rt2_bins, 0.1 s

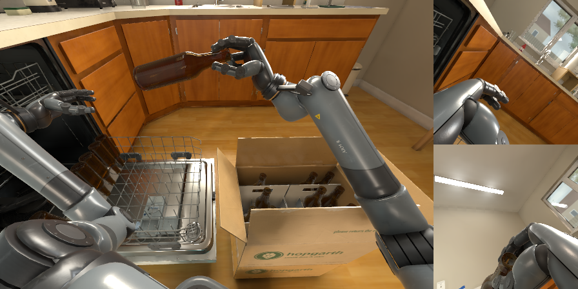R 503 199 890, -52 85 7, 64 33 69, 20, tips 18 25 124, 25 61 125, 6 62 124, -14 42 56. L 393 584 747, 78 -58 -23, -60 -80 0, 84, tips 16 3 123, 28 -97 125, 6 -97 125, -13 -40 66. Base. Head 24 42. Camera 127 34 993, 68 30 -67, 41 -91 0

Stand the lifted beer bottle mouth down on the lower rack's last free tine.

0 128 133 131 137 138 125 240 128 128 128 128 128 128 128 128 128 128 128 128 130 119 144 131 115 113 34 128 128 128 128 128 128 128 128 128 128 128 128 128 128 128 128 128
